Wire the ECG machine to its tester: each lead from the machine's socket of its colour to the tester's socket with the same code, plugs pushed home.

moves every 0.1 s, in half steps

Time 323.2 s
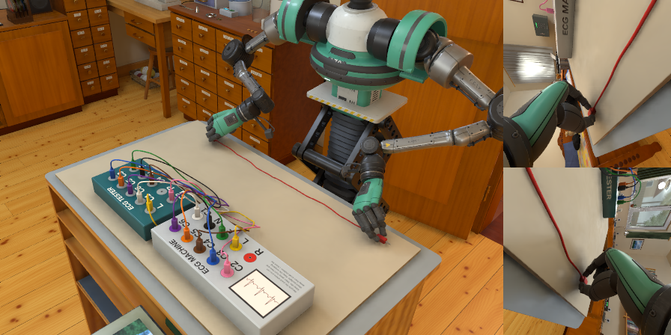C533 R477693588454572552425500433004t515532624i516559626m506543574r490540566l478539559e494646661 L588692466548572449573500568003t515467624i516440626m506457575r490460566l479461559e661624495

Ri501493499 Lt500499500i500501500
Rt500505498i501491497 Lt501490497i501511496m500500498r500500499l500500499
Rt501515494i503481492m501500497r500500498l501500498 Lt502480492i503520491m500500497r500500497l500500497
Rt503524490i505474488r500500497 Lt503472488i505527487m500500497
Rt502517494i503484493m500500497l501500497 Lt503473488m500500497r500500497l501499497
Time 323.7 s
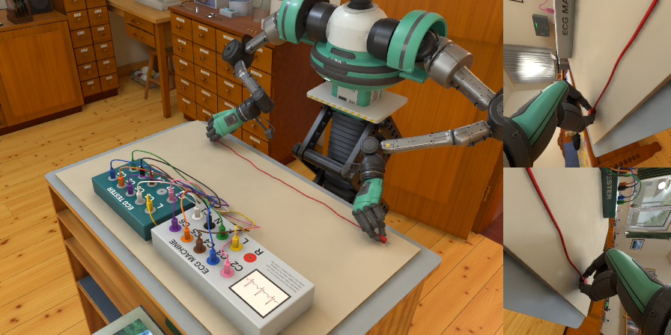C533 R477693588454572552425500433001t515533624i516555626m507543572r490540564l479539558e494646661 L588692466548572449573500568000t515465624i516443625m506457572r490460563l479461557e661624495

Rt501513496i502488495m500500497r500500497 Lt503473488m500500497r500500497l501499498
Rm500500497r500500497l500500498 Lm500500497l501499498
Rm500500497r500500497l500500498 Lm500500497r500500497l500500498
Rm500500497r500500497l500500498
Lm500500497r500499497l500500498
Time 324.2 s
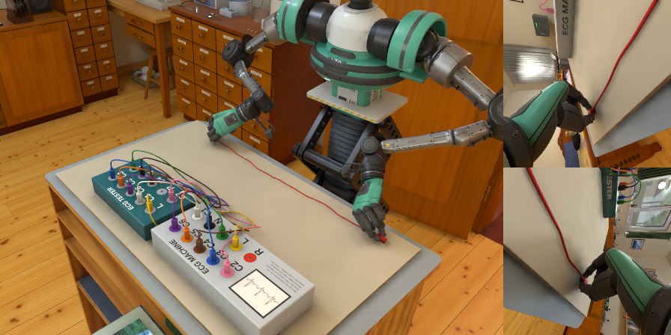C533 R477693588454572552425500433002t515533624i516556625m506544567r490540559l479540554e494646661 L588692466548572449573500568000t515464624i517443625m506456568r490460559l479460554e661624495

R500496500m500500497r500501497l500501498 L500496500
R500474500497502501500 L500478500502498501500t504474489m500500497r500499498l500499498
R496446494493504501500m500500497l500501498 L497454496503498504500
R487424472481512502500 L482432487508494515500i504527487m500499498r499499499
R476414448469522500500m500501498r499501499l500501499 L465418476515490525500
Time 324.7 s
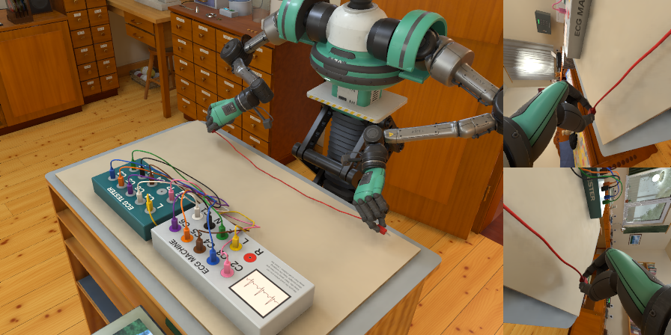C533 R475681584456577547421493439002t515533624i516556625m507544564r491541557l478541552e493645660 L586682464544577454571503571000t515464624i517443625m506456564r490458557l478459551e663620495

R469418436460528501500 L451420468520488532500
R467426431455530501500 L445428462521488535500m500499499r500499499l500499499
R465432430455530501500t502514496i503486495r500502499e494516435 L444432460522488537500e494478490
R465434430455528501500 L443434461522488537500
R467440426454528502500t502512496i502487495 L443436461522488537500
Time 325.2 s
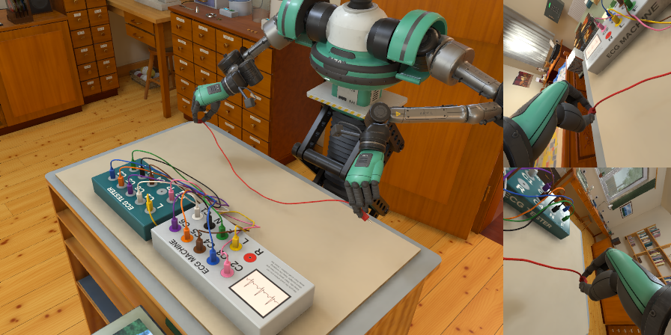C533 R466663564467591523408475469002t515534624i518557626m507545563r490543556l478542551e492650643 L570664455519595474560509579000t515464624i517443625m506455563r490457556l478458550e661614493

R471450422454530502500t502513496i501485495 L439444462522488537500
R472462415457530502500t502516494i502483493 L432452461519488538500
R475472410457530502500t502519493i503480492 L428462461520486536500
R476480406454530502500t503522492i504478490 L425472462520486536500t505474489
R479486405454530502500t503524490i504475488e519500420 L420478464522488537500
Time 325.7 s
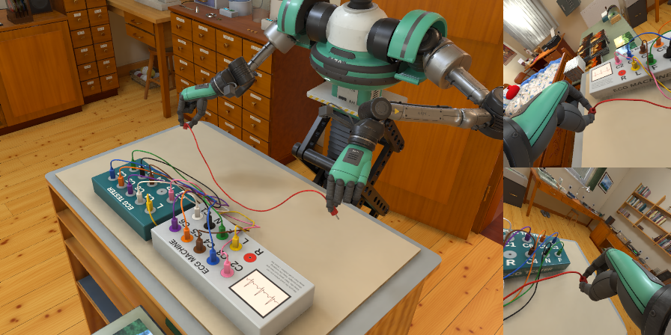C533 R460655540469595494405470508001t515534624i516556626m507545563r490543556l478542551e495654620 L550654446488599494546511588000t515464624i517443625m506455563r490457556l478458550e652618489

R479488405454528502500t504527489i505473487 L419484465521488539500e449522486
R479490405454528502500 L419488465519486538500
R481490406454530502500 L420488464520486536500
R481490406454530502500 L420490464520488536500
R480490404454530502500 L419492465519488538500
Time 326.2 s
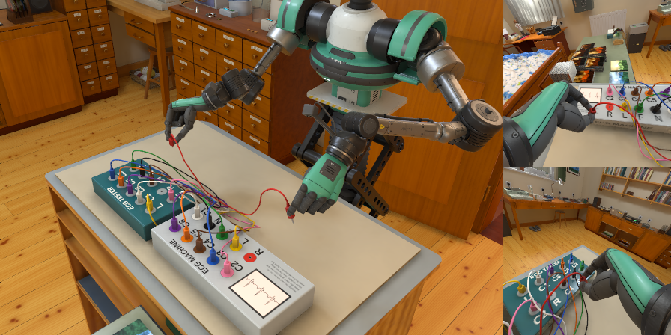C533 R454652513463586466413480544001t515535624i517556626m507545563r490543556l478542551e503651598 L527650437455589510533506594001t515464624i517443625m506455563r490457556l478458550e637625486

R480494404454530502500 L421500466519486538500
R480514408454530502500e523454433 L428526470520486536500
R480536417457528502500e510448447 L440552473519488534500
R484562446468520502500e499462470 L464570483513490524500
R490578475479512501500e493482492 L486576491506494514500
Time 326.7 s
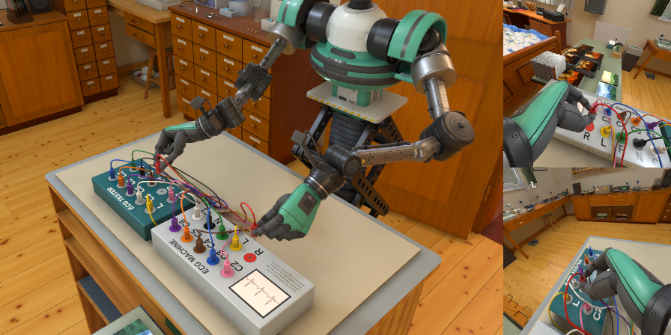C533 R450660492452571449426498567001t515535624i517556626m507545563r490543556l478542551e508639582 L511660430432571517523498597000t515464624i517443625m506455563r490457556l478458550e623633488

R492572494491506500500e490494502 L496562498
R495554502t503527488i505470485e490496502 L498546499t506474489
R496532503e492498503 L500528500
R497516501t502520493i503477490l500500499e495496502 L500512500
Rt502512497i502485495 L499506502
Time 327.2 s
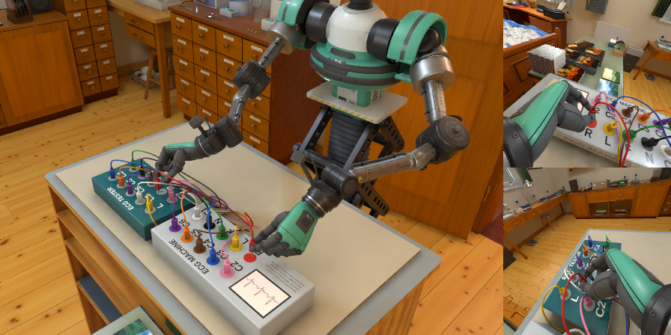C533 R449671491451570448427500568001t514534624i518556626m507545563r490543556l478542551e506638582 L510669430430570517522498597001t517464624i517443625m506455563r490457556l478458550e622637490

R499502502
Rt502514496i501484494
hold
hold
R502506501498500499500
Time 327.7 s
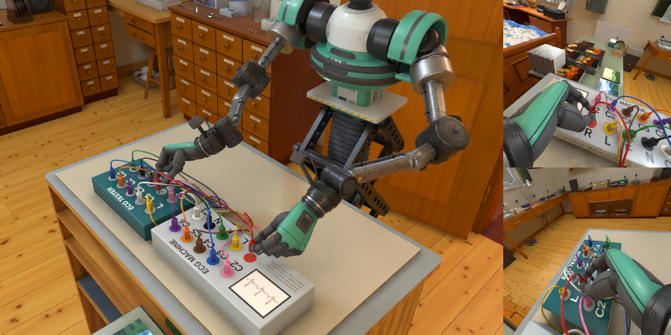C533 R449671491451570448427500568002t514533625i516555626m507545563r490543555l478542550e506638582 L510669430430570517522498597001t517464624i517443625m506455563r490457556l478458550e622637490

R501510503
R499512511
R499508520499500502500
R501506525
R502502523497500501500
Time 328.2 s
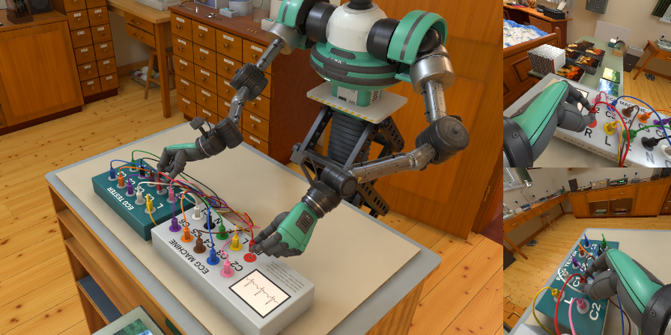C533 R449673495451569447427500568002t514533625i516555626m507545563r490543555l478542550e505641586 L510669430430570517522498597001t517464624i517443625m506455563r490457556l478458550e622637490

R500500518
R500500513
R501500507 Lt503474488
hold
hold
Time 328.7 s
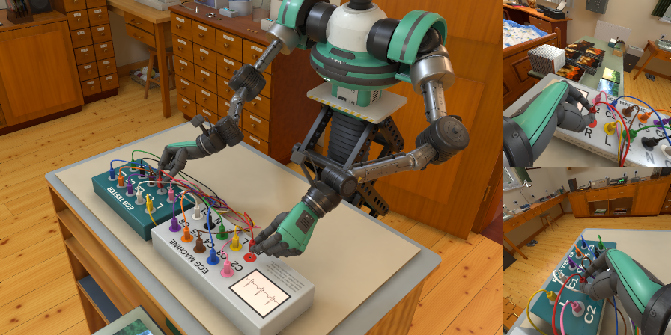C533 R449673498451568446427501568002t514533625i516555626m507545563r490543555l478542550e503643590 L510669430430570517522498597001t516464624i517443625m506455563r490457556l478458550e622637490

L502500501
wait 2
L500498500
hold
L499500502
R501500503496500503500 L497506507496500503500
R501500503494500504500 L494510513493500505500
L497510512
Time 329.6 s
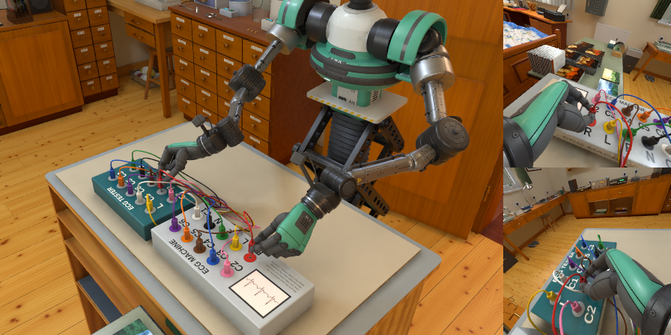C533 R449674498450566445427501568002t514533625i516555626m507545563r490543555l478542550e503644591 L510671431429569515522501597000t516464624i517443625m506455563r490457556l478458550e623639491

R502500501 L497508505
R502506501 L499510502
R500510500 L500512500
R500512500 L502512501
R499516502t502518494i503481493 L500512500
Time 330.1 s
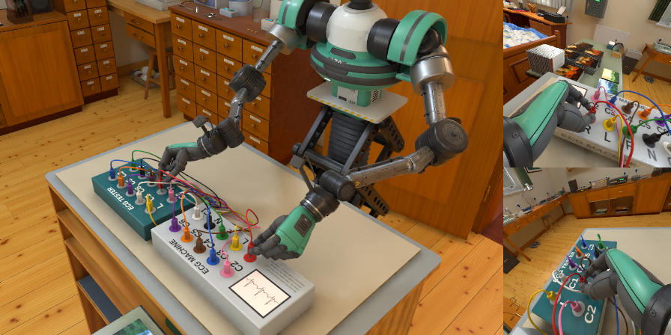C533 R449675498449566444427501568002t514533625i516555626m507545563r490543555l478542550e503645591 L509673432429569515522502597000t516464624i517443625m506455563r490457556l478458550e623640492

R499514502t502516495i503483494 L500510500
R499514502t502518494i503481493 L500510500
R498508499t502521493i504478491 L500510500
Rt503524491i505476489
Rt502527490i505473487
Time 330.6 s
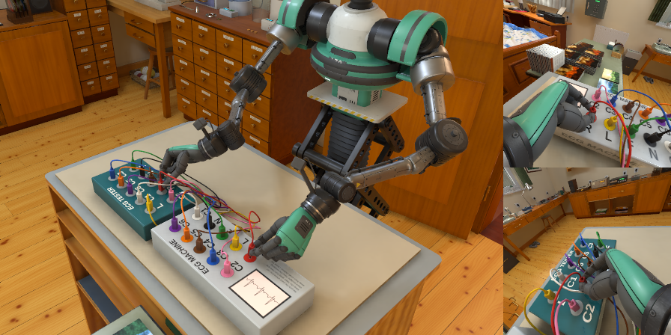C533 R449676498449566444427501568002t515533625i516555626m507545563r490543555l478542550e504645591 L510674432428568515522502597000t517464624i517442625m506455563r490457556l478458550e623640492

Rt503529488i506471485 L497508501
R498506499t504535484i507466481 Lt503470486i505531483
R498510499t505538482i508463478 L496510503t503467484i506534480
R496514498t505539481i508463477 L496514503t503467483i506535479
R497520496i508462477 L495520502i507535480
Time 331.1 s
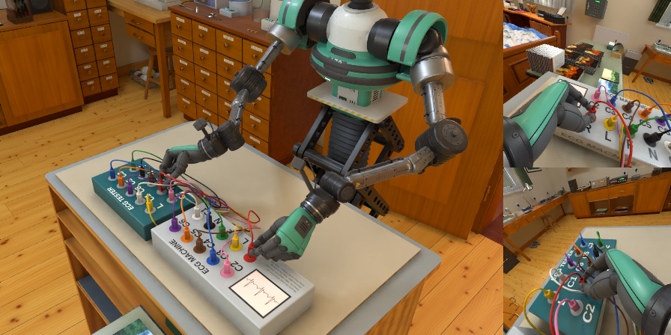C533 R449676498449565444427501568001t515533625i516554626m507545563r490543555l478542550e504645591 L510674432428568515522503597000t517464624i517443625m506455563r490457556l478458550e623640492

R498526495 L493528501t504466483
R497532492 L492534503
R498532490 L493536505
R499532493 L495536502
R497532496 L495534497
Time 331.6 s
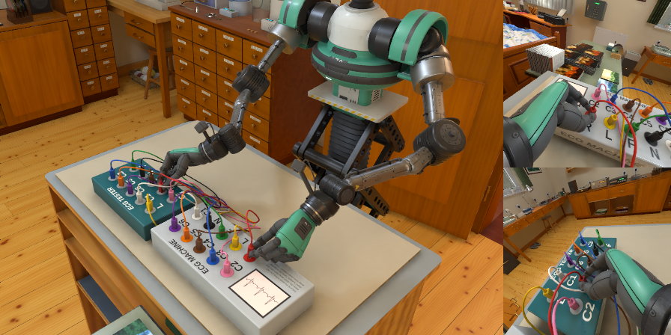C533 R449678498448564444427501568001t516534624i517555626m507545563r490543555l478542550e505645590 L509676432427567514522504597000t518464624i516443625m506455563r490457556l478458550e621641493

R494532495 L492532494
R490530493 L489532495
R491530491 L489530499
R490530489 L488530503
R492530489 L490530502e497500501
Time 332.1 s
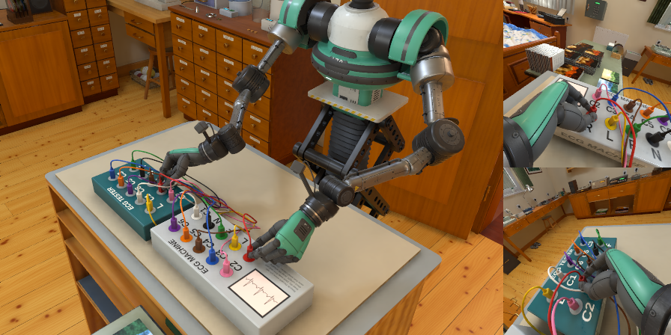C533 R449678498449564443427501568001t517534624i517555626m507545563r490543555l478542550e505645590 L509676432427567514522504597000t520464624i516443625m506455563r490457556l478458550e621641493

R495530491 L493530501
hold
hold
R495514496 L497516501
R496502498 L499502502
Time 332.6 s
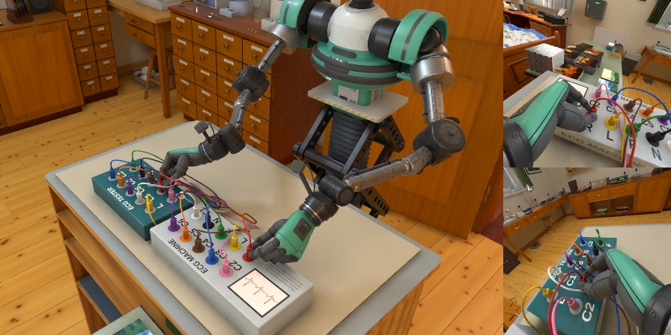C533 R449678498449565444427501568001t516534624i517555626m507545563r490543555l478542550e505645590 L509676432428568514522503597000t520464624i516443625m506455563r490457556l478458550e621641492

R496496498 L500496500
R497494501 L502492501
R499494502
hold
L502494501
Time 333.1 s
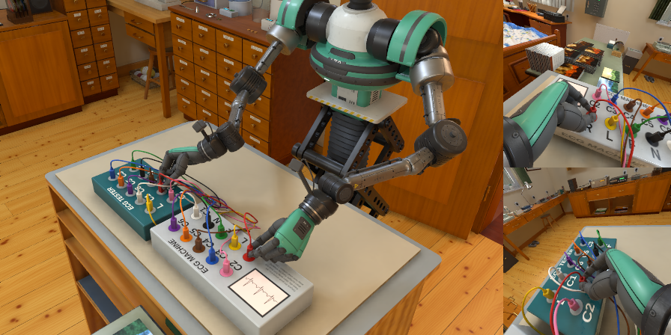C533 R449677498450566444427502568001t515534624i516555626m507545563r490543555l478542550e504646591 L509675432429569515522502597000t519464624i516443625m506455563r490457556l478458550e623640492

hold
hold
R500500500 L501504503
R502502501e496496500 L500510504
R502504501 L501510503
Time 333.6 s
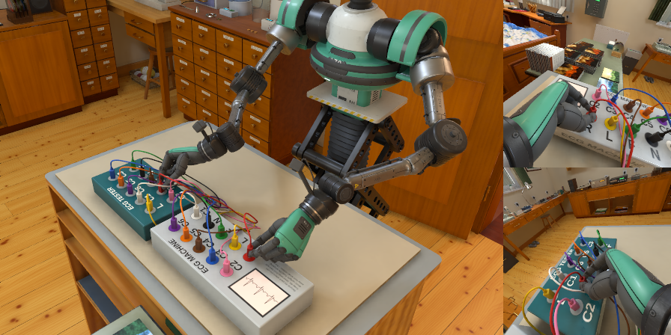C533 R449677498450566444427502568001t515534624i516555626m507545563r490543555l478542550e504645591 L509675432428568515522502597000t519464624i516443625m506455563r490457556l478458550e623640492

L500510500
Rt505536483i508463479 Lt502465482i507534481
Rt504528489i506470486m500501499l500501500 L499510502
Rt502520493i504478491r500501499
hold
Rt502523492i504476490
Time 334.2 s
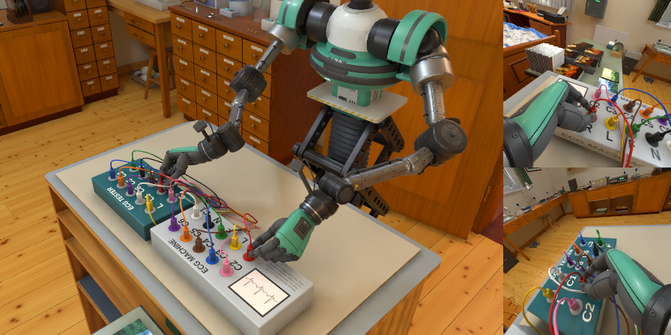C533 R449677498449566444427502568002t515534625i516555627m507546562r490544555l478542550e504645591 L509675432428568515522502597000t519464624i516443625m506455563r490457556l478458550e622640492

Rt503526490i505472487r500499501
Rt503528489i505471486m500499501l500499501 L499508502t501473488i505527487
Rt502521493i503479491m500499503r500499502l501498502 L499506502t500490497i501510497
R500500500t501507498i500496497m500498507r500498506l501498505 L500502500t500501500i500499500
R500498500t500497500i499507499m500500507r500499506l501497506 L500498500t500501500
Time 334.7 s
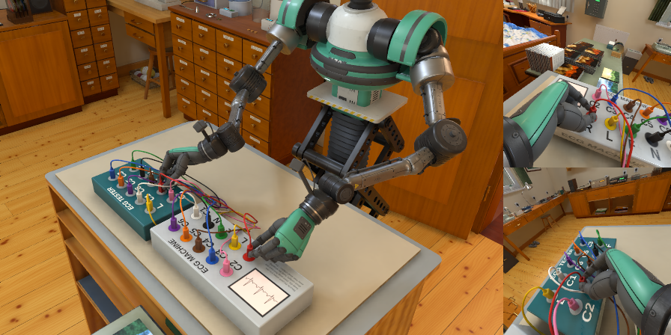C533 R449677498450566444427502568002t515533625i516556626m507544565r490542558l478541553e504645591 L509675432429568515522502597002t519465624i516442626m506455563r490457556l478458550e622640492

R500494500t500496500i499508499m500500504r500499504l501499506 L500494500t500502500i500499500
R503476499t500496500i499508499m500500502r500500502 L496478503t500502500i500498500
R505464498m500500502r500500502l500500502 L496464505t499504500i499496500m500500502r500501502l500501501
R503472499i500502500l500500502 L497472505t498503500i499496500m500499504r500503503l501503503
Rm500500502r500500502 Lt497502500m500501505r500502506l500501504
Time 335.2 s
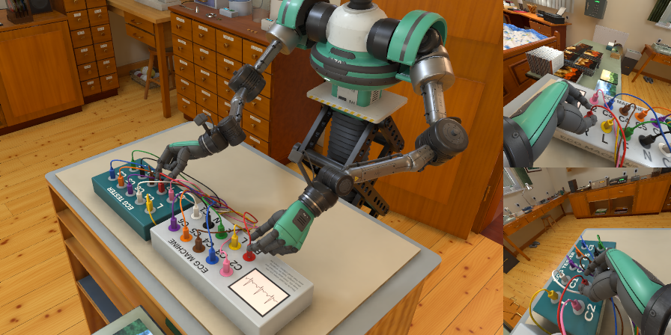C533 R450672498450566444427502568010t515529625i515565625m507544571r490542563l478539559e503644591 L508670433429569515522502597009t518470624i515437626m506454565r490459558l478459552e623639491

R501498498m499500502 Lm500502508l501502504
Rr500499501 Lt498500500r500500503l501501505
Ri500499500m500500502r500499501 L500500500m500501505r500500502
Rt500501500 Lr500500502l500500503
Rm500499501r500499501 Lt500495500i501507500m500500502r500500504l500500502
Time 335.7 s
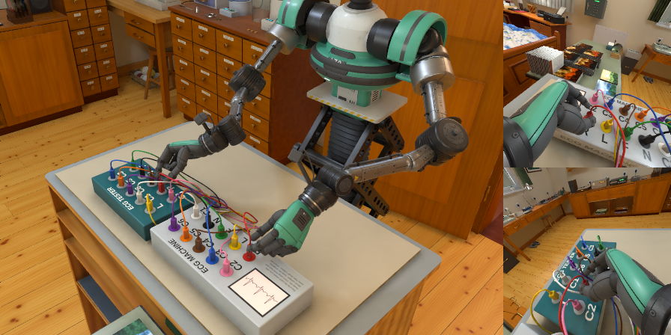C533 R450672497450566444427501568010t515530625i515564625m506544574r490541565l478539560e503644590 L508670433429569515522502597009t515470624i515436626m507457573r490460564l479461558e623639491

Lr500500503
Li501507500
Lt500496500i501507500
Lt500496500i501507499
Lt499496500
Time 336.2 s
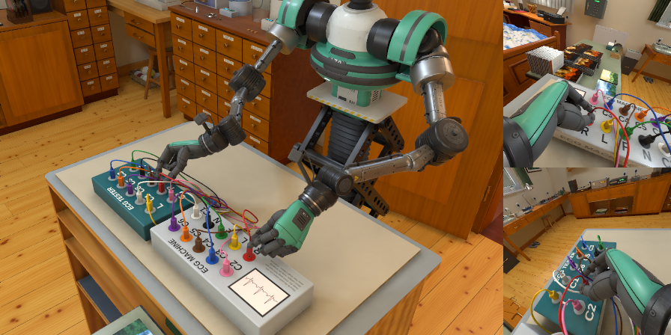C533 R450672497450566444427502568008t515530625i516564625m506543574r490540566l478539560e503644590 L508670433429569515522502597000t516464625i517448626m507457574r490460566l479461559e623639491

L500502500t499496500
Lt500493498i501507498m500500499r500500499
L500508500t500489497i501510497m500500497r500500498l500499498
L499516502r500500497
L499522502m500500497r500500497l501500497
